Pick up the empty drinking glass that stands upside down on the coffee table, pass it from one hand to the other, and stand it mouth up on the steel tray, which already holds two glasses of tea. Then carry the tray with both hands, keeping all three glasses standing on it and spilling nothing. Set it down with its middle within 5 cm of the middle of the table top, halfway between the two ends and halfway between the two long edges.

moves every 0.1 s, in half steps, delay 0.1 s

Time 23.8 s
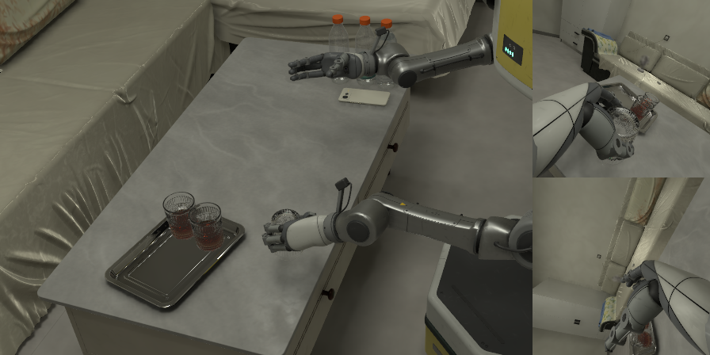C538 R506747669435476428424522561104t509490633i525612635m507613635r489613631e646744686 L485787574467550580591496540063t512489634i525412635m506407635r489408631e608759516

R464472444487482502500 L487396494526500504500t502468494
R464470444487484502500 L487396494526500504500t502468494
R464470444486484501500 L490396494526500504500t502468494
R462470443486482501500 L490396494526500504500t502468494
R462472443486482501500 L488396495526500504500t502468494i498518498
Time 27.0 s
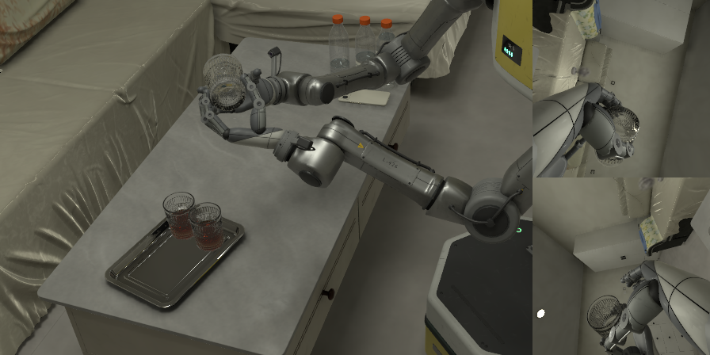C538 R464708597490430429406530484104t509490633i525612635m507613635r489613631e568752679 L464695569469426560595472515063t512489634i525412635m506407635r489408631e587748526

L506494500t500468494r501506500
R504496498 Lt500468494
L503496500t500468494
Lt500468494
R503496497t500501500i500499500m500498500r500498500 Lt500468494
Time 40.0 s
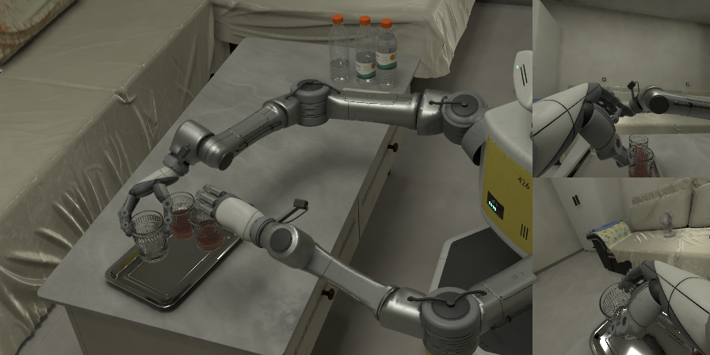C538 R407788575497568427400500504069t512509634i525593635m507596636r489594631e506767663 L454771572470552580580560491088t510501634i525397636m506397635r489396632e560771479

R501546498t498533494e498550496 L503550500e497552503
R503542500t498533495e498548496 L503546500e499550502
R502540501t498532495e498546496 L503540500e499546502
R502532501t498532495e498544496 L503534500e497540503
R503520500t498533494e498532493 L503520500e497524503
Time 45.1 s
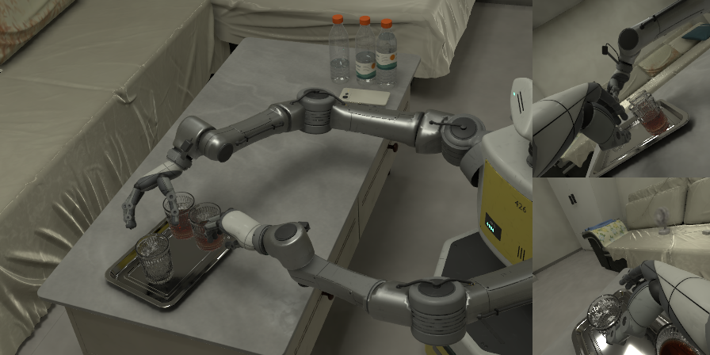C538 R407793588498567426400502504090t510498634i525605636m507604635r489604632e508778670 L449799576450579536563562454019t516467634i525431635m506431635r489431632e556773488

R504494501503502497500t501504500i500497500m500496500r500497500 L503500500
R506490502504502495500t501507500i500494500m500493500r500493500 L500502500
R510484504508504491500t502510500i500491500m500490500r500491500 L500504500
R514480505511508488500t502510500i500490500m500489500r500490500 L499506502
R517472505515510483500t502511500i500490500m500489500r500490500 L499508502
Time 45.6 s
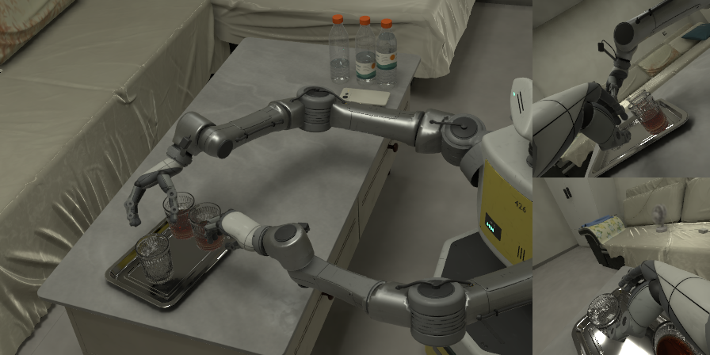C538 R408791589500570429400507507074t511506634i525597636m507595635r489596632e508776669 L449800576450579536563562453019t516467634i525431635m506431635r489431632e556774488

R520468507517510480500t502511500i500490500m500489500r500489500 L497512503
R522466509519510479500t502510500i500490499m500489500r500489500 L497512503
R522468509519512479500t502509500i500489500m500489500r500489500 L497512503
R522470509520512477500t501509500i500489500m500489500r500489500 L497512503
R523476510520510477500t501509500i500489500m500489500r500489500 L497514503
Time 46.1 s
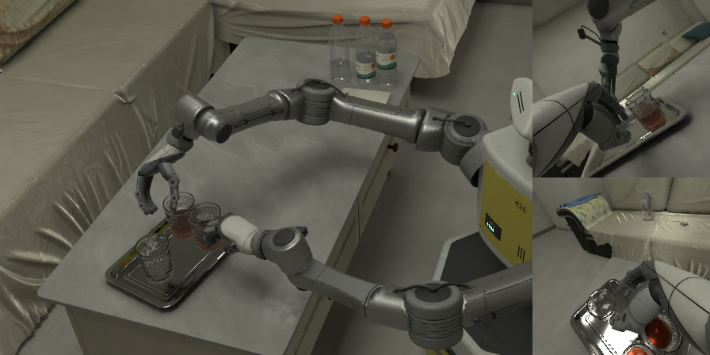C538 R413784592506579440404522520041t514522634i525580636m507578635r489579632e508767664 L447804577450579536564562453019t516467634i525431635m506431635r489431632e555777490

R525484508520510477500t501509501i500494500m500495500r500494500e497466458 L497514503
R525492511520512480500t500502500i500494500m500496500r500495500e496470462 L497512503500498500500
R526498510520512480500t500503500e496478462 L497512503
R526506510520510477500i499498500 L496514505
R523510510520510477500t501508498i499497499m500498499 L497512503
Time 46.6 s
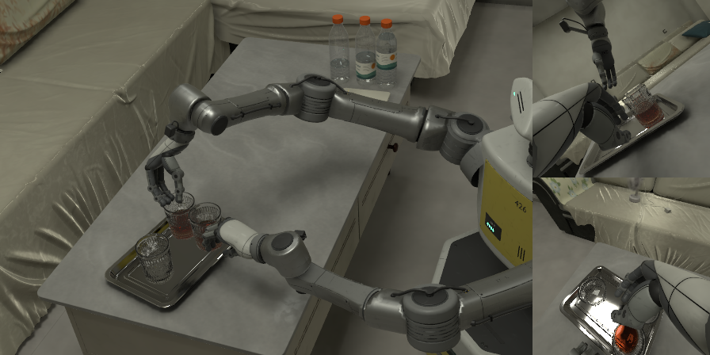C538 R420782595517586453413535534023t515530634i525569636m507569635r489569632e508759655 L446808578450579536564561454019t516467634i525431635m506431635r489431632e554781491

R522514509519510479500t500501500i500499500m499500500 L497512503
R516516506516510482500t500502500i500497500m500499500 L497510500
R511516502513508485500t500504499i500496499m500498499 L499508502
R507512501511506488500t500499500i500500499m501500500 L499504502
R506508500508502494500i500502500m500501500
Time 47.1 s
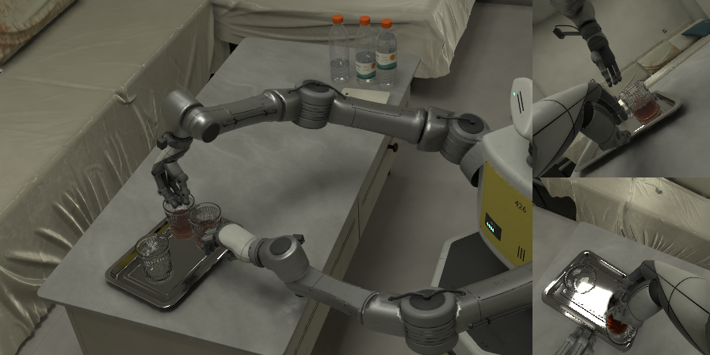C538 R424787598528589463423544547014t516536633i525565635m506567635r489569632e506757646 L445811579450579536564562454019t516467634i525431635m506431635r489431632e553784492

R504504498 L502500501
R503500500501500498500t500499501
hold
hold
hold
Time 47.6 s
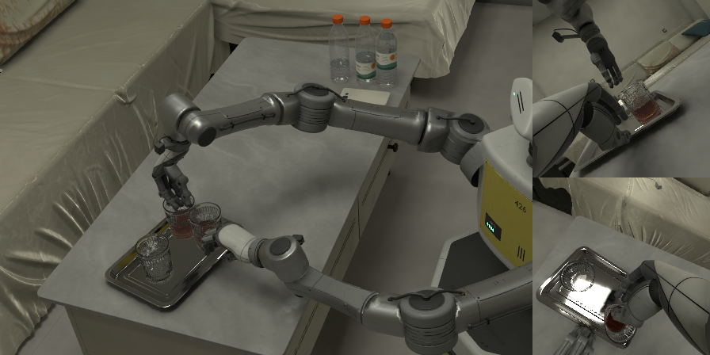C538 R424788598530589465425545548019t516533634i525568635m506568635r489569632e506757642 L445812579450579536564562454019t516467634i525431635m506431635r489431632e553785493

hold
hold
L500498500
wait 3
L500502500
L497508500
L495516503
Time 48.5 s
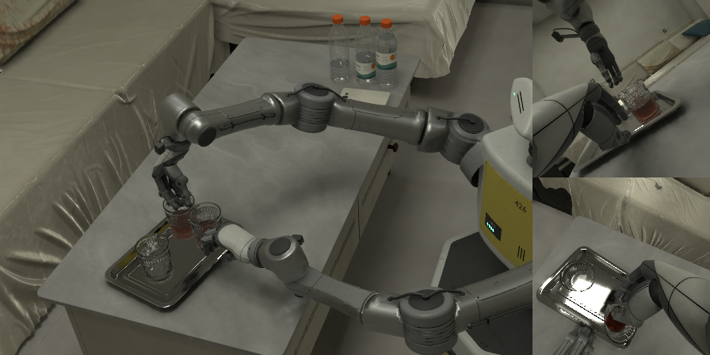C538 R424788598530589465425545548019t516533634i525568635m506568635r489569632e506757642 L444812579450579536564562454019t516467634i525431635m506431635r489431632e553785493

L495522506
L495522506
L493520505
L492512506
L491504508
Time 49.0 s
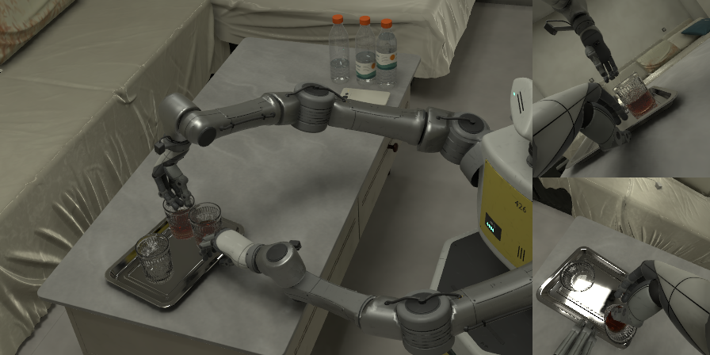C538 R424788598530589465425545548019t516533634i525568635m506568635r489569632e506757642 L443818581450579536564561454019t516467634i525431635m506431635r489431632e552790496

L492498509
L491498508
L492496506
L495496503t500499500
hold
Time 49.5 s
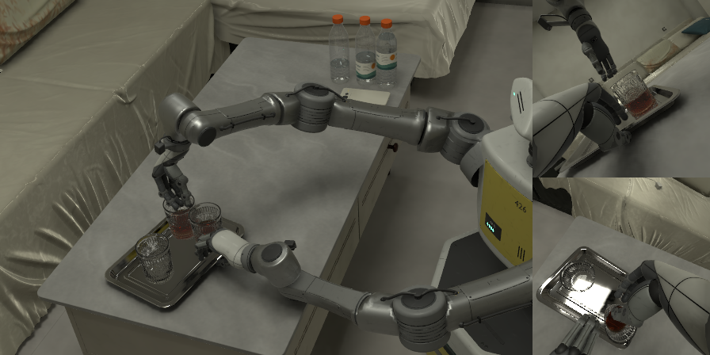C538 R424788598530589465425545548019t516533634i525568635m506568635r489569632e506757642 L440819582450579536564561454021t515469634i525431635m506431635r489431632e551791500

L499500502
Lt501496500
hold
Lt500498500i500502500m500502500r500503500
Lt500499500i500505500m500505500r500506500
